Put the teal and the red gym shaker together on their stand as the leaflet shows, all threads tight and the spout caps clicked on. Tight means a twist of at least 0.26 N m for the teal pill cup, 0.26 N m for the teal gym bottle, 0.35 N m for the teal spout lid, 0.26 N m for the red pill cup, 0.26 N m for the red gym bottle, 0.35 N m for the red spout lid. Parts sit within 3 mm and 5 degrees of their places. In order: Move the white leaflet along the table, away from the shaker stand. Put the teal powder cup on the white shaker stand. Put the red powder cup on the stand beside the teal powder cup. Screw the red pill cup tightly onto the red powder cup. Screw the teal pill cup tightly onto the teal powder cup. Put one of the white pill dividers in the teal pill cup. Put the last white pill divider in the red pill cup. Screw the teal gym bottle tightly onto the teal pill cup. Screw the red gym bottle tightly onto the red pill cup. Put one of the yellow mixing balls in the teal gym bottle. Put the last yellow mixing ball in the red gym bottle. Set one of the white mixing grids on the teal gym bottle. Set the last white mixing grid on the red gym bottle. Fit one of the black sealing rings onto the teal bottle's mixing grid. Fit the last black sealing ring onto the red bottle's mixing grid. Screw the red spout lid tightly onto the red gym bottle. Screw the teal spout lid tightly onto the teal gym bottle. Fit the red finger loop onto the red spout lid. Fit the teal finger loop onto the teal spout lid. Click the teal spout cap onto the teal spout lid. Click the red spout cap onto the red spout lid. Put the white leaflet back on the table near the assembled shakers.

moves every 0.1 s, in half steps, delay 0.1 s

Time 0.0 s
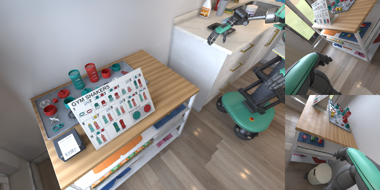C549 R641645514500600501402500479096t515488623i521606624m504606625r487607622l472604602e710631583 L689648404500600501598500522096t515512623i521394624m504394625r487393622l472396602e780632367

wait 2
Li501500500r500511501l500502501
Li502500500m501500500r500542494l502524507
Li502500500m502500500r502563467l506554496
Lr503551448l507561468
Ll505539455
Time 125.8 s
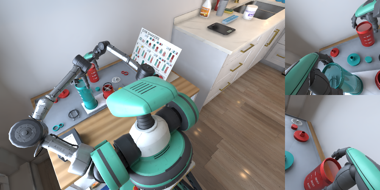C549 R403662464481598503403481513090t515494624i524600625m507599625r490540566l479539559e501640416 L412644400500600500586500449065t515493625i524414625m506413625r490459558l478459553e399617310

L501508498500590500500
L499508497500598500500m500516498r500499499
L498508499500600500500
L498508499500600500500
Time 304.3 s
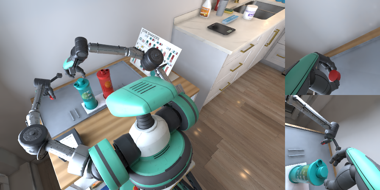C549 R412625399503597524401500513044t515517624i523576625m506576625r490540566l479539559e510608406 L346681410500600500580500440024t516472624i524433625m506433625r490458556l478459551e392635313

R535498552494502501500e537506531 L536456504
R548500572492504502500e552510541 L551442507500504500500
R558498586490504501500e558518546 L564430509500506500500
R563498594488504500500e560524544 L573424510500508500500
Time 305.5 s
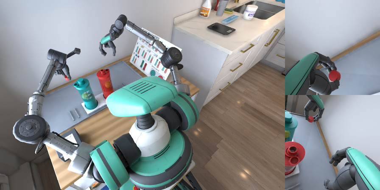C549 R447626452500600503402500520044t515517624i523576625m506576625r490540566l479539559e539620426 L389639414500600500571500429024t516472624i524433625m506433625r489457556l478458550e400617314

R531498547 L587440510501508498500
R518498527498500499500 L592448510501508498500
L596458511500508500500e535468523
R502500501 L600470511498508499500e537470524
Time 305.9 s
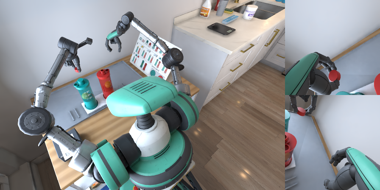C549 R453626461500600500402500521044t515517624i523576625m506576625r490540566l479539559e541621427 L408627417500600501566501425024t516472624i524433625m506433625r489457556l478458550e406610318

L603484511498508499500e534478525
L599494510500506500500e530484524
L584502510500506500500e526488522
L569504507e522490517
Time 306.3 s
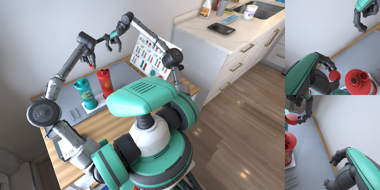C549 R453626461500600500402500521044t515517624i523576625m506576625r490540566l479539559e541622427 L428625419500600500563500422024t516472624i524433625m506433625r489457556l478458550e413605324

L549506506
L529502503t501473490r500499500
L512502501501502498500
hold
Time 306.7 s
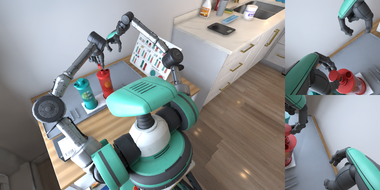C549 R453626461500600500402500521044t515517624i523576625m506576625r490540566l479539559e541622427 L439626420500600500562500421024t515472624i524433625m506433625r489457556l478458550e417603327

hold
L501498498
hold
hold
L500504500
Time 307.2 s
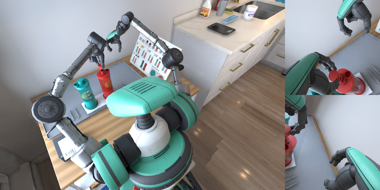C549 R453626461500600500402500521044t515517624i523576625m506576625r490540566l479539559e541622427 L439626420500600500561500421024t515472624i524433625m506433625r490457556l478458550e417604327

L499510497
L499516497
L499518497
L499520497
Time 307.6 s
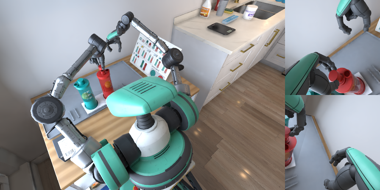C549 R453626461500600500402500521044t515517624i523576625m506576625r490540566l479539559e541622427 L439628420500600500561500421024t515472624i524433625m506433625r490457556l478458550e416604326

L499518497
L501512498
L500508500
hold
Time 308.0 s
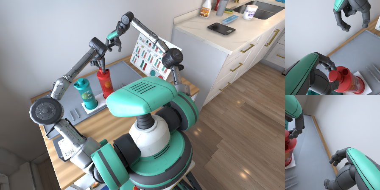C549 R453626461500600500402500521044t515517624i523576625m506576625r490540566l479539559e541622427 L439632420500600500561500421024t515472624i524433625m506433625r490457556l478458550e414606326

hold
hold
L501504498
L501508498
L500510500
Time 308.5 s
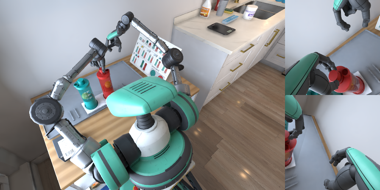C549 R453626461500600500402500521044t515517624i523576625m506576625r490540566l479539559e541622427 L439633420500600500561500421024t515472624i524433625m506433625r490457556l478458550e414606326

L500512500
L501514498
L501514498
L501514498
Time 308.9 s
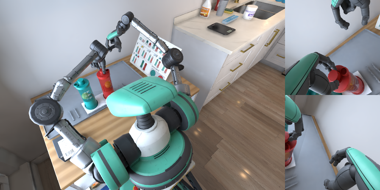C549 R453626461500600500402500521044t515517624i523576625m506576625r490540566l479539559e541622427 L439635420500600500561500421024t515472624i524433625m506433625r490457556l478458550e413607326

L500512500
L500506500e506494499
L500500500
L500496500
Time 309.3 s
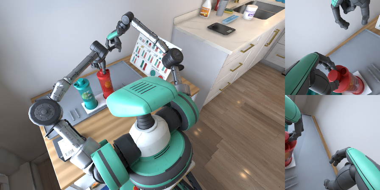C549 R453626461500600500402500521044t515517624i523576625m506576625r490540566l479539559e541622427 L439635420500600501561501421024t515472624i524433625m506433625r490457556l478458550e413606325

L500494500
L501494498
hold
hold
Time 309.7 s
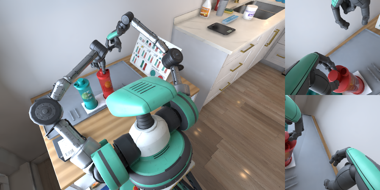C549 R453626461500600500402500521044t515517624i523576625m506576625r490540566l479539559e541622427 L439635420500600500561500421024t515472624i524433625m506433625r490457556l478458550e414606325

Lt503473490i497515495
hold
Lt502480494i498511497m500510496
Lt500494498i500503499m500503499
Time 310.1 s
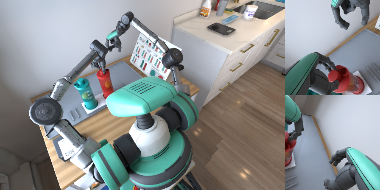C549 R453626461500600500402500521044t515517624i523576625m506576625r490540566l479539559e541622427 L439634420500600500561500421024t515472624i523433625m506433625r490457556l478458550e414606325

Lt499500500i501500500m500499500
Lt500501500i501499500m500498500
Lt500501500i500498500m500498500
Lt500501500i500497500m500498500
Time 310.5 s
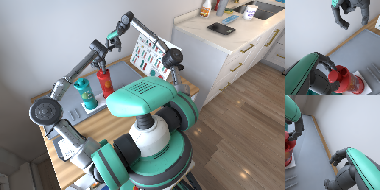C549 R453626461500600500402500521044t515517624i523576625m506576625r490540566l479539559e541622427 L439634420500600500561500421029t515475624i524432625m506431625r490457556l478458550e414606325

Lt500507500i500494500m500494500r500501502l500501501
Lt500508500i500492500m500493500r500502504l500501503
Li500495500m500496500r501503505l501502506
Lr500501506l501501504
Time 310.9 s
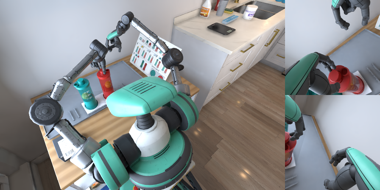C549 R453626461500600500402500521044t515517624i523576625m506576625r490540566l479539559e541622427 L439634420500600500561500421040t515480624i524426625m506425625r490458558l477459552e414606325

L500498500
L501488498r500499503l500500502
L501478498r500500502
L501470498r500500502
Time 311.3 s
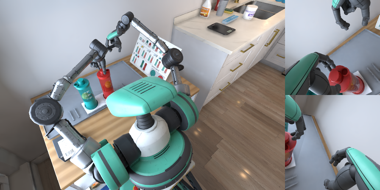C549 R453626461500600500402500521044t515517624i523576625m506576625r490540566l479539559e541622427 L439633420500600500561500421044t515483624i524423625m506424625r490459563l478460556e414606325

L500466500l501500502
L500472500r500501501
L500482500r500501501
Ll500501501
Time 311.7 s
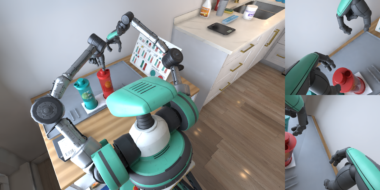C549 R453626461500600500402500521044t515517624i523576625m506576625r490540566l479539559e541622427 L439627420501600500561500421045t515483624i524423625m506424625r490459565l478460558e416604326

hold
L501498498
hold
R501496498 L501496498
R501482496502500501500e492502502 L502482497e494508513
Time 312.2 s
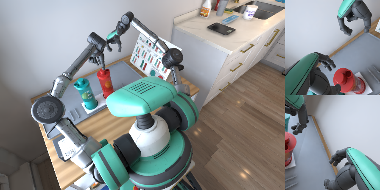C549 R453626461500600500402500521044t515517624i523576625m506576625r490540566l479539559e541622427 L439626419500600500561500421045t515483624i524423625m506424625r490460566l478461560e416604326

R502460494e481498500 L503464495501500503500e489510524
R503444495502500501500e477484492 L502450494e495502526
R505442496e471474486 L503444495502498501500e503496524
R501448498500500500500e471470483 L501448498e509496523
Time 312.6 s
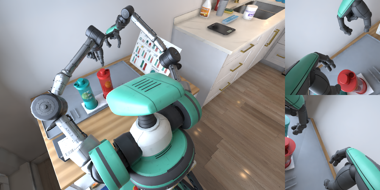C549 R454616461499600501402499521044t515517624i523576625m506576625r490540566l479539559e537620427 L440617419499600501561501421045t515483624i524423625m506424625r490460566l478461560e415605330

R497462501e479470484 L496462502e509490515
R498466503e482470483 L495468504e510490514
R499466502e479468481 L498466503e513492513
R497474501e480474482 L499474502498500499500e512498515
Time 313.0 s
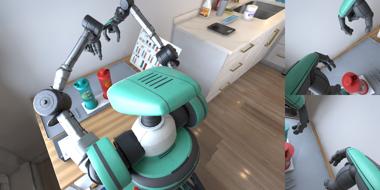C549 R454607461499600501402499521044t515517624i523576625m506576625r490540566l479539559e532613423 L440607419499600501561501421045t515483624i524423625m506424625r490460566l478461560e417603333

R496490502498500499500e483486486 L496490502e511510517
R497504505e486500493 L497504505e505520515
Le503512509
hold
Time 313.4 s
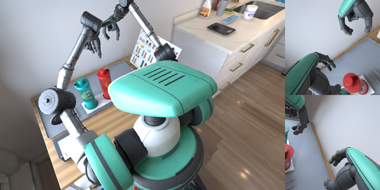C549 R453606461500600500402500521044t515517624i523576625m506576625r490540566l479539559e528610420 L439606419500600500561500421045t515483624i524423625m506424625r490460566l478461560e419604337

L501494498500500500500
hold
R508494498501502498500t500499500i500501500m500501500 L497498493
R516494508501506498500 L488504490
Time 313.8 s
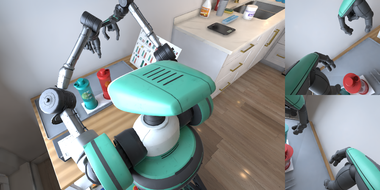C549 R453606462499600500402500521044t515517624i523576625m506576625r490540566l479539559e528610420 L439606420500600500561500421045t515483624i524423625m506424625r490460566l478461560e419605337

R528494516498516499500 L471510479e471498471
R541492522495530497500 L453518467e453496448
R549490527493544496500 L437524454e445504435
R554490531493552496500 L425530446e444520432
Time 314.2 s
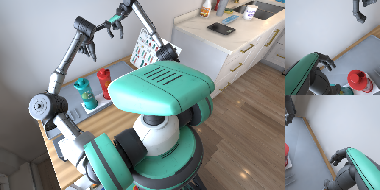C549 R461605466501600497407502538046t515516624i523577625m506577625r490540566l479539559e531611421 L431609414500600500561500421045t515483624i524423625m506424625r490460566l478461560e413605331

R558494531492556495500 L419532442
R559498534491558496500 L419532442
R561500535489558498500 L417534444499500502500
R562500536489556498500 L417534444
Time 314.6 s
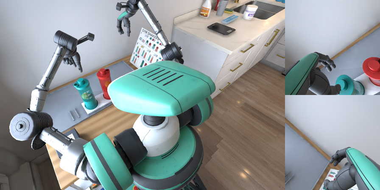C549 R473604473501599490431508572046t515516624i523577625m506577625r490540566l479539559e538610423 L414616402500600501561500421045t515483624i524423625m506424625r490460566l478461560e402611315

R564504534491556499500 L419534442
R564506534490558501500 L419532442e477524425
R564508534490558501500 L425530446e484518430
R564508534492556502500 L435526453
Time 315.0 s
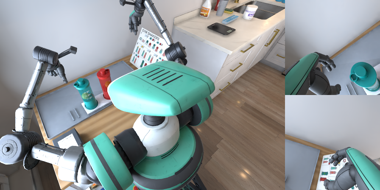C549 R487605480494598482468515594046t515516624i523577625m506577625r490540566l479539559e543610424 L395624390500600500561500421045t515483624i524423625m506424625r490460566l478461560e395618299

R564506534492556505500 L451518465
R565510533491556506500 L468512476
R565512533491556506500 L483506489
R565514533492558505500 L493502496
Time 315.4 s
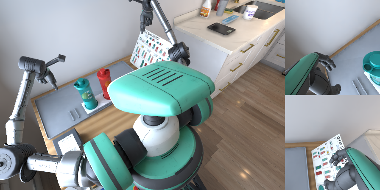C549 R500607487482596480509521597046t515516624i523577625m506577625r490540566l479539559e548611425 L386628383500600500561500421045t515483624i524423625m506424625r490460566l478461560e394622289

R562514533494558506500
R561514531495556508500e522494503
R561516528495556508500e529492500
R559518527496558509500e529494500
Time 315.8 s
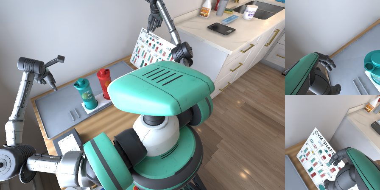C549 R513610494469594486548528583046t515516624i523577625m506577625r490540566l479539559e552611425 L385628383500600500561500421045t515483624i524423625m506424625r490460566l478461560e394622289

R555518526499554509500e524502499
R550520523500546507500e518508502
R540518519498534506500e513502502
R531514515498520503500e511502498
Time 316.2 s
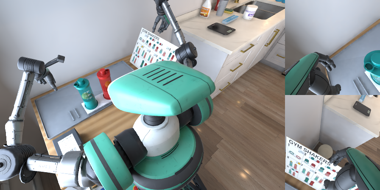C549 R524615500460592498573533560046t515516624i523577625m506577625r490540566l479539559e558611425 L385628383500600500561500421045t515483624i524423625m506424625r490460566l478461560e394622289

R518508509500508500500e506504499
R508502503
hold
hold
hold
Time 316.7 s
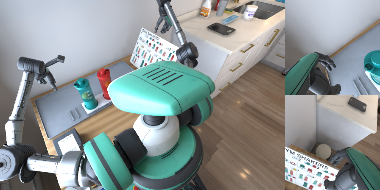C549 R528616502459591500576534555046t515516624i523577625m506577625r490540566l479539559e559612425 L385628383500600500561500421045t515483624i524423625m506424625r490460566l478461560e394622289

R501510503
R502522504
R504532505
R504536505500502500500
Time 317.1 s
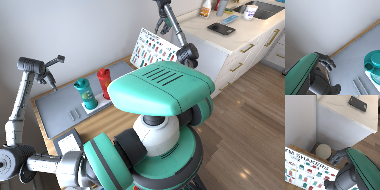C549 R528619503459591500576534555046t515516624i523577625m506577625r490540566l479539559e560613425 L385628383500600500561500421045t515483624i524423625m506424625r490460566l478461560e394622289

R502538504
R501536503
R500532500
R501526498
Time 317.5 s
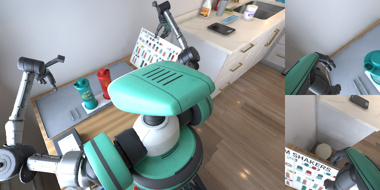C549 R528628504459591500577534554046t515516624i523577625m506577625r490540566l479539559e563619426 L385628383500600500561500421045t515483624i524423625m506424625r490460566l478461560e394622289

R501518498
R500510500
R500506500
hold
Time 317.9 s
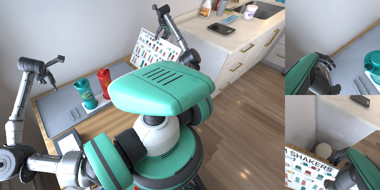C549 R529631504459591500577534554046t515516624i523577625m506577625r490540566l479539559e565622425 L385628383500600500561500421045t515483624i524423625m506424625r490460566l478461560e394622289

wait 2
Rt500505500i500496500m500495500
hold
Rt500505500i500496500m500495500
Rt500504500i500496500m500495500
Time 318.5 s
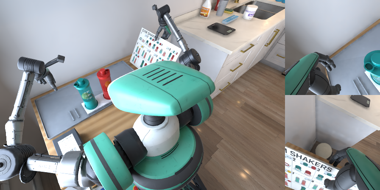C549 R529632504459591500577534554039t515519624i523574625m506574626r490540566l479539559e565622425 L385628383500600500561500421045t515483624i524423625m506424625r490460566l478461560e394622289

Rt500504500i500496500m500495500
Rt500504500i500496500m500495500
Rt500504500i500496500m500495500
Rt500504500i500496500m500495500
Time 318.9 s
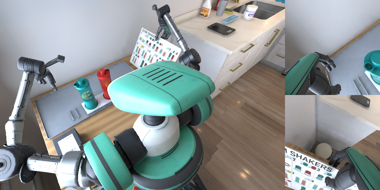C549 R528631504459591500577534554029t515524624i523569625m506568626r490540566l479539559e565622425 L385628383500600500561500421045t515483624i524423625m506424625r490460566l478461560e394622289

Rt500504500i500496500m500494500
Rt500505500i500496500m500494500
Rt500505500i500496500m500494500
Rt500505500i500496500m500494500
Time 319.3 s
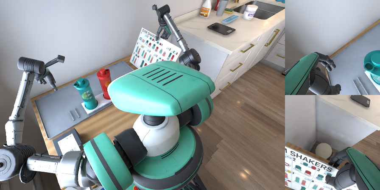C549 R528631504459591500577534554019t515529624i523564625m506561626r490540566l479539559e565622425 L385628383500600500561500421045t515483624i524423625m506424625r490460566l478461560e394622289

Rt500505500i500496500m500494500
Rt500505500i500496500m500494499
Rt500505500i500496500m500500499
Rt500505500i500496500
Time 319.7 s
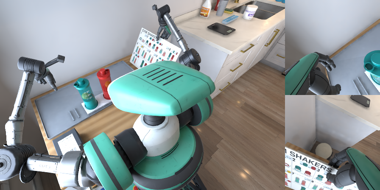C549 R529632504459591500577534554007t515535625i523559625m506554626r490540566l479539559e565622425 L386628383500600500561500421045t515483624i524423625m506424625r490460566l478461560e394622289

Rt500505500i500495500
Rt500505500i500495500
R498494496t500502499i500499499m500498499
R491490492504500498500t501509496i499496498m500494498r500500499l500500499
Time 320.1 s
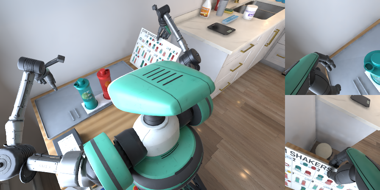C549 R529632504459591500577534554001t515540625i524556626m506557625r490540566l479539559e565622425 L385628383500600500561500421045t515483624i524423625m506424625r490460566l478461560e394622289

R479482484507500493500t501518492i498492496m499491496r500500497l500500497
R469476475510500488500t502521491i497489496m499490495l501500497
R460468466514500483500m499490495r500500497e493488500
R455468463515500481500i498489496r500500497l501501498e499470497
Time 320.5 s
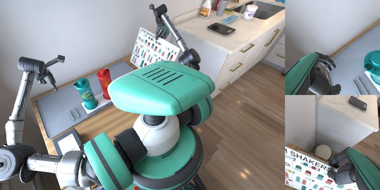C549 R525628501464593505578527556000t515542624i523555625m506555625r490540563l479540557e565622426 L385628383500600500561500421045t515483624i524423625m506424625r490460566l478461560e394622289

R454468460515500481500l500500498e501456496
R454466460515500481500r500500497l500500498e498444492
R459466464513500484500r500500497l500500498e494442491
R466468471509500487500e489450491 Le500498500
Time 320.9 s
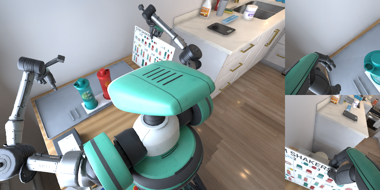C549 R516623494476596514581511558000t515542624i524554625m506555625r490540561l479540555e564613425 L385628383500600500561500421045t515483624i524423625m506424625r490460566l478461560e394622289

R477472480505500492500r500501498l500501498e487462491
R489472488e493472493
R495476492501498498500e497480493
R498478492m499490495r499501499l500501499e499484494
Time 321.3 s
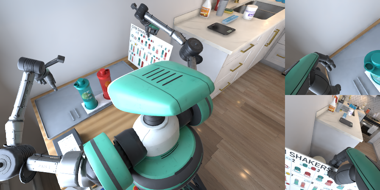C549 R510617489485597521581501558000t515542624i524554625m506555625r491541558l479541552e562605423 L385628383500600500561500421045t515483624i524423625m506424625r490460566l478461560e394622289

R500486493e497490498
R501488496e499492497
R499496497r500501499e502494497
Re497498501
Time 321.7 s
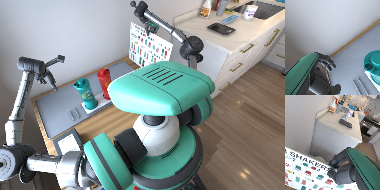C549 R509613487485597521581500559000t515542624i524554625m505555625r490542557l478542551e562602422 L385628383500600500561500421045t515483624i524423625m506424625r490460566l478461560e394622289

hold
hold
hold
hold
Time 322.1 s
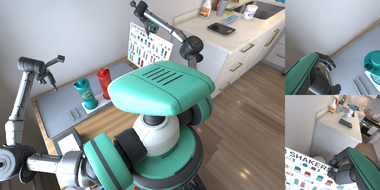C549 R509613487485597521581500559000t515542624i524554625m505555625r490542556l478542551e562602422 L385628383500600500561500421045t515483624i524423625m506424625r490460566l478461560e394622288

B499500500
B493504500
B481510500
B467516500
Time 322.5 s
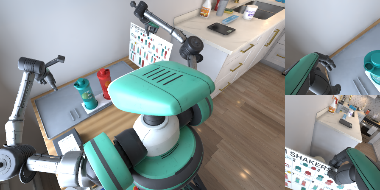C549 R509614487485597520581500559000t515542624i524554625m505555625r490542556l478542551e562602421 L386628383500600500561500421045t515483624i524423625m506424625r490460566l478461560e394622287

B457520500
B453523499
B452523499
B456521500
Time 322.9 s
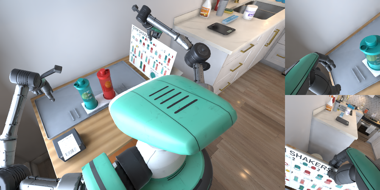C549 R514613467485597521581500559000t515542624i524554625m505555625r490542556l478542551e566602402 L390628363500600500561500421045t515483624i524423625m506424625r490460566l478461560e398621269

B465517500
B477512500
B489505500
hold
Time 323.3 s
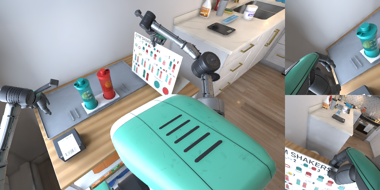C549 R517613450485597521581500559000t515542624i524554625m505555625r490542556l478542551e570602386 L394628346500600501561501421045t515483624i524423625m506424625r490460566l478461560e401622252

hold
hold
hold
Ri497489495r500501499
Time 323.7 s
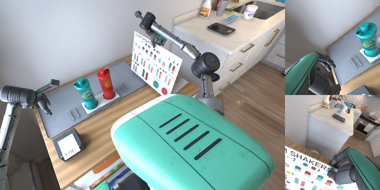C549 R517614451485597520581500559000t515542624i524554625m505555625r490542556l478542551e570602385 L394628347500600500561500421045t515483624i524423625m506424625r490460566l478461560e402622252

hold
hold
R503498492500498500500
R504496479499494502500e519494496
